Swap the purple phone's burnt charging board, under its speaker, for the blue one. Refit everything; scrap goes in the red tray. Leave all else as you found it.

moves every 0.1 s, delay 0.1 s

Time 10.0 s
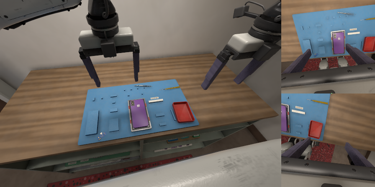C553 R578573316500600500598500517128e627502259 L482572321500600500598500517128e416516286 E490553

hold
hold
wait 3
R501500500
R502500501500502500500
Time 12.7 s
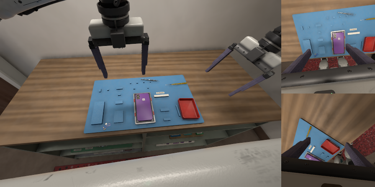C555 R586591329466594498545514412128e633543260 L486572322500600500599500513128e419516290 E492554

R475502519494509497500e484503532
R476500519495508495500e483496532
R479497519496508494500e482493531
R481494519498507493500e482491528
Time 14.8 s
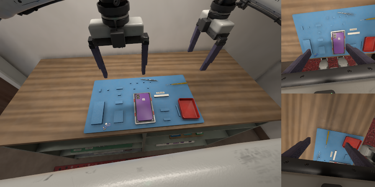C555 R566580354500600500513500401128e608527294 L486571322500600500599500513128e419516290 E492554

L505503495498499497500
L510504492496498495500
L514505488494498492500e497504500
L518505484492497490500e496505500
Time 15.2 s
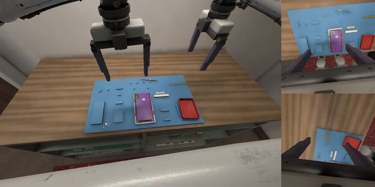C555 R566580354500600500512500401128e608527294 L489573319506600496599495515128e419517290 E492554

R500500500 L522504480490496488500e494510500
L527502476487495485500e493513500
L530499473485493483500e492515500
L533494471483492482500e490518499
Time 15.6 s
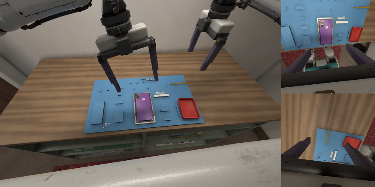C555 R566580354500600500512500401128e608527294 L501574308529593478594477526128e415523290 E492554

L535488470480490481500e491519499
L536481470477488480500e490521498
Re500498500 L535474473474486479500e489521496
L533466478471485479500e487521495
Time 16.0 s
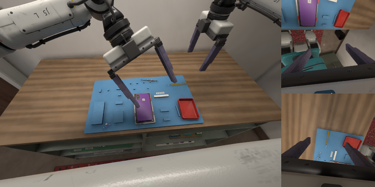C555 R566581354500600500512500401128e608528294 L515568297556573460580465548128e412530290 E492554

L529458486468484479500e488526494
Re500503501 L525452495465482480500e487528493
L519450505462481481500e487528491
L513450518459480481500e487526490
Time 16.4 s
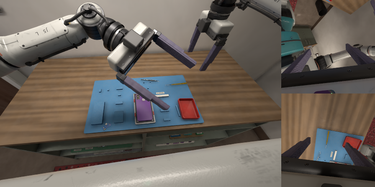C554 R566580354500600500512500401128e608527294 L527549292584529453553477582128e407539287 E492554

L506451533456479482500e488525489
L500456548455478483500e488524488
L495463559457477485500e490519489
L491475566461476488500e490513490
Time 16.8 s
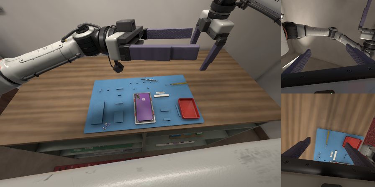C555 R566580354500600500512500401128e608528295 L529528309596482481523528593128e401549283 E492554

L488486568465476492500e493508493
L485498566467477496500e496504496
L482510561468478498500e495502496
L480522555468479500500
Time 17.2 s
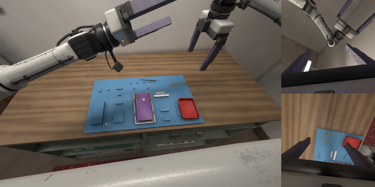C555 R566580354500600500512500401128e608528294 L522525341591476533496576565128e397552279 E492554

L479534545468480503500e496501497
L477543535467482505500e496500497
L476551523467485507500e496499497
L476555511467487509500e496500497
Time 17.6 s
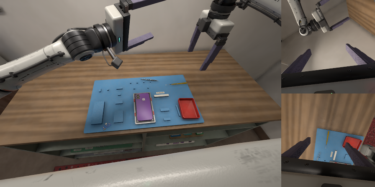C555 R566580354500600500512500401128e608528294 L514540356580502560481595524128e396552278 E492554

L476554499468489510500e497499498
L476551488469491511500e496496498
L475546478471494512500e496494498
L475540469473497513500e495493498
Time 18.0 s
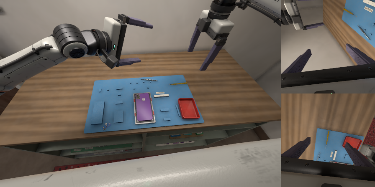C555 R566580354500600500512500401128e608528295 L503564353567543560466590474128e394552277 E492554

L476535462474499514500e496493499
L476528456475500514500e497493500
L475523452477502513500e497493499
L475518451478504513500e497494499
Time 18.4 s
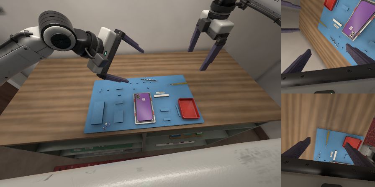C555 R566580354500600500512500401128e608528295 L492577336555574538451566443128e392549276 E492554

L475513451480505513500e498493500
L475509452481506512500e497494499
L474504454483507512500e499495500
L474501458485507511500e499494500
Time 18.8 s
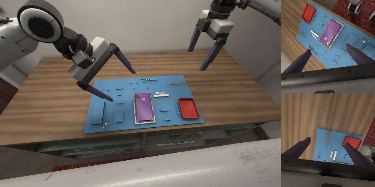C555 R566580354500600500512500401128e608528294 L481583314542590510436537432128e390547275 E492554

L476499462487507510500e499496500
L478497467488507509500e499497500
L480496471490507508500e501497501
L481495475492506507500
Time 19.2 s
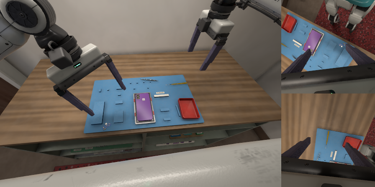C555 R566580354500600500512500401128e608528295 L471582298528595489426514435128e389545274 E492554

L484496480493505506500
L487496485494504505500
L491497490496503503500
L495498494498502502500
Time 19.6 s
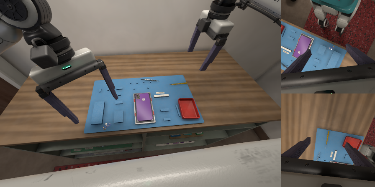C555 R566580354500600500512500401128e608528294 L464580290519596478420502439128e389544274 E492554

L497499497
L499500499499500500500
hold
hold
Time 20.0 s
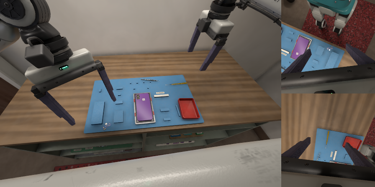C555 R566580354500600500512500401128e608528295 L463580289518595476420500440128e388543274 E492554

R500501500500500500460 L501501500500500500460
R500508500500500500460 L501508500500500500460
R500518500500500500460 L500519500500500500460e495501495
R500532500500500500460 L500534500500500500460e493506492
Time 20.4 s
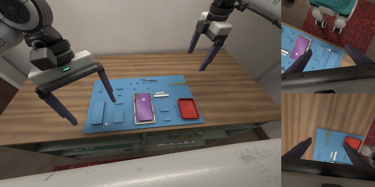C555 R566584354500600500512500401098e609529294 L463584288518595476420500440100e388544273 E492554

R500543500500499500460 L500546501501500500460
R500549500500499500460 L501551500500500500460
R500547500500500500460 L500549500500500500460
R500536500500500500474 L500538500501500500460
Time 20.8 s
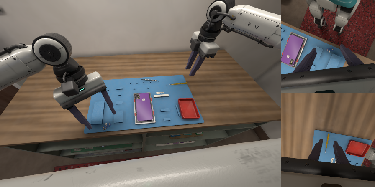C555 R566601354500600500513500401029e610535294 L463602288518595476420500441088e387550270 E492554

R500523500 L500525500
R500511500 L500512500501500500460
L500503500500500500460
L500499500500500500466
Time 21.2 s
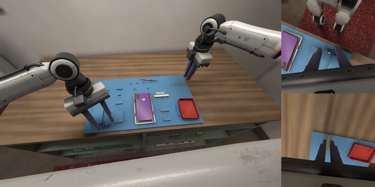C555 R566610354500600500513500401014e609540294 L463612288518596476420500441048e386556268 E492554

hold
hold
hold
hold
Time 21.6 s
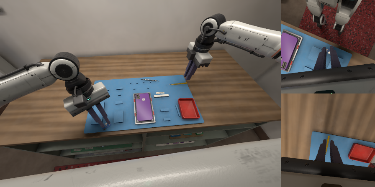C555 R566610354500600500513500401014e609540294 L463611288518596476420500441014e386556268 E492554

hold
R494504499500501500503 L499506502
R486509498 L498512503
R475516497500501500500 L497516504
R470520496501502500500 L496518504
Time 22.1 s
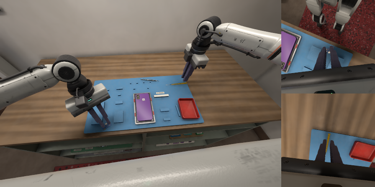C555 R561613354500600500512500401014e608540295 L463615289518596476420500441014e386557268 E492554

R476519497 L497515503
R485516498500501501500 L498511502
R494513500 L500508501
R499512500 L500507501
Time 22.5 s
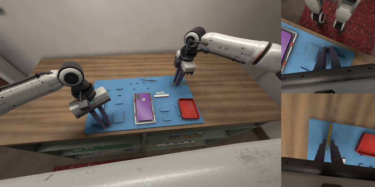C555 R552621353500600500510500400017e603544298 L462621291518596476420500441014e386559266 E492554

R500507500 L499504501
hold
hold
R500501500500500500483 L500501501500499500493
hold
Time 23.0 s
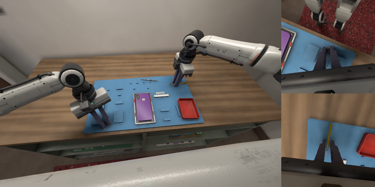C554 R552623353500600500510500400017e603546298 L462622291518596476420500441014e386560266 E492554

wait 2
L500501500
hold
L500501500500500500497
R500499500
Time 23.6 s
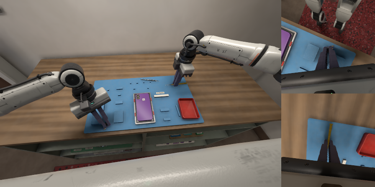C554 R552623353500600500510500400006e603545298 L462622291518596477420500440007e386560266 E492554

R500492500
R500481501 L500499500
R500465501 L501493499
R501453499500498500500 L503485499500498501500
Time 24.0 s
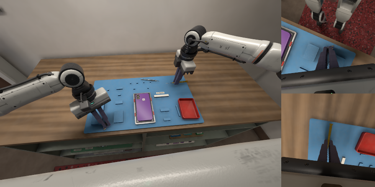C555 R552617353499600500510500400006e603544297 L462621291518596476420500440007e386560266 E492554

R501452494500490499500 L506484503500487504500
R502459489499480499500 L509488508501475507500e506492510
R503472485499472500500e509485495 L511494512501467509500
R503483483499467500500 L511499514502464509500
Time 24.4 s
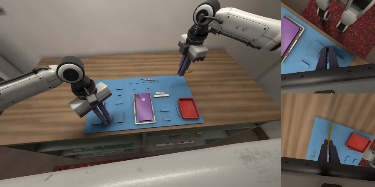C555 R553596349500600501536501407006e607534296 L465615294515597483444495417007e389557270 E492554

R503489482500466500500 L511501515502462508500
R503490482500466500500 L511500515503462507500
R504490481499465500500 L511500515504462506500
R504489482499465500500 L512500515504461505500
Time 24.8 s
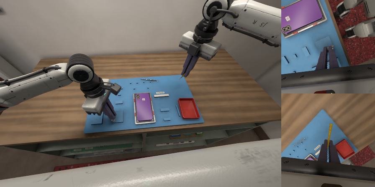C555 R554592341500600501574501433006e611533293 L470615299511599494491495401007e393557274 E492554

R503489482500465500500 L511500515504461503500
R503490481500465500500 L511500515505461502500
R503489482499465500500 L511500515505461501500
R504489483499465500500 L511500515505462500500
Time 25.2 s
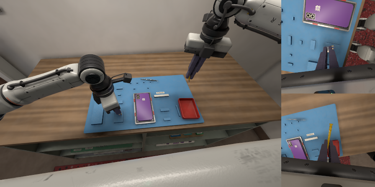C554 R556587333499600500599501487006e616532288 L475615307506600507554503416007e401560279 E492554

R503490482500466499500 L511500516506462498500
R503491483500469500500e507494492 L511500515507462497500
R502493488499477500500 L511500515507462497500
R502495493499485500500 L511500515507462496500e518507506
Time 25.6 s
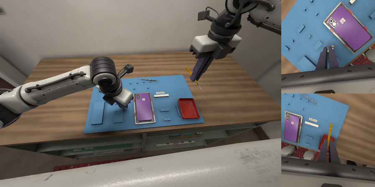C554 R557583326499600500596501528006e618531286 L479616313503598518588506453007e406563280 E492554

R501498497500492500500 L511500514508463494500
L510501513508466494500
L507508509505478495500
L503516504502490498500
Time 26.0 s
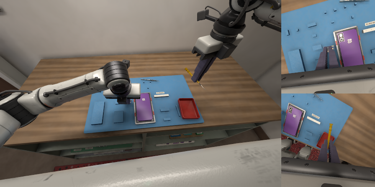C554 R557582325500600500592501538006e619530285 L484616319498596529600501504007e413567282 E492554

L500516501
L500511500
L500505500
hold
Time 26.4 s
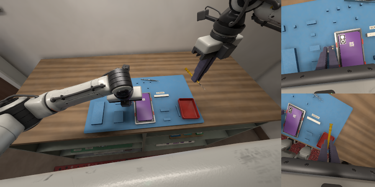C555 R557582325499600500593501538006e619530285 L484622319497596529600500509007e415571281 E492554

L500501500
hold
hold
L500501500500499500509
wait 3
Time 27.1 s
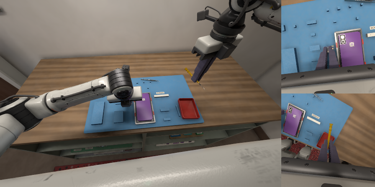C554 R557582325499600500593501538006e619530285 L484622319497596529600500510007e415571281 E492554

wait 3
L499501500
hold
hold
L499496500
L499486499
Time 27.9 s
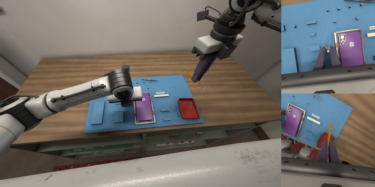C554 R557582325499600500593501538006e619530285 L484622319497596529600500510016e415571281 E492554

L500478499
L501476498e499485508
L501482499e498484508
L500492500
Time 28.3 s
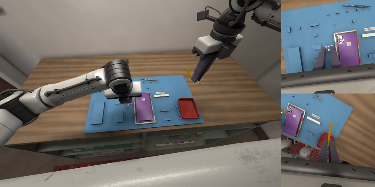C555 R557582325499600500593501538006e619530285 L484612319497596529600500510016e415565284 E492554

hold
hold
L505495499498501499540e503491505
L512489499495501499540e508480511
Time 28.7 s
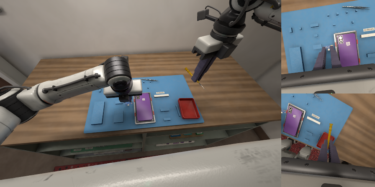C555 R557582325499600500593501538006e619530285 L484612319497596529600500510016e415565284 E492554

L522481499491500499540e518467518
L529474499487500499540e527458521
L532470498486500499540e531459518
L532471498486500498538e533466513
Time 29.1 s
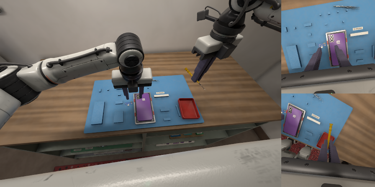C555 R557582325500600500593500538006e619530285 L495602318498599514600500509056e422551291 E492554

L524478499489500498500e525479507
L515486499493500499500e517485504
L507493499
hold
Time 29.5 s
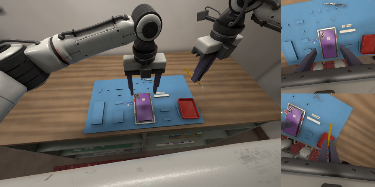C555 R557582325500600500593501538006e619530285 L504594317500600500600500509086e433540295 E492554

hold
hold
hold
L500509499
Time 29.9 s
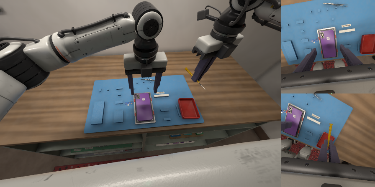C555 R557582325499600500593501538006e619530285 L504593317500600500600500509086e434539295 E492554

L500519497
L500533495
L500543493
L500540493
